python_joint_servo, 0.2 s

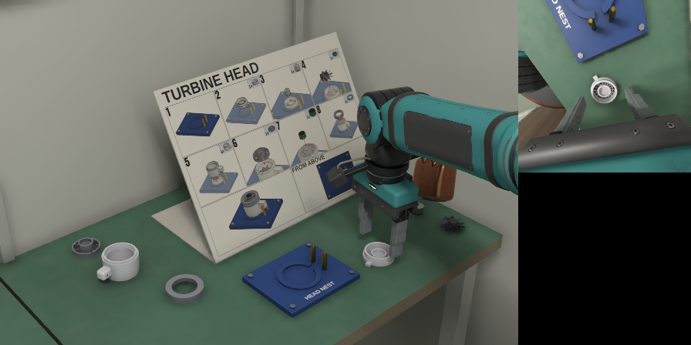R joints 42 -28 136 0 72 77, 282 -202 39, 0 0 -100, 87 -49 0, 70. Camera -79 820 787, 43 -75 -50, -87 -50 -1
arm.servo_j([0.737, -0.484, 2.366, -0.002, 1.262, 1.344])
arm.gripper.move(0.070)

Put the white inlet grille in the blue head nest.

arm.servo_j([0.734, -0.481, 2.378, -0.002, 1.248, 1.346])
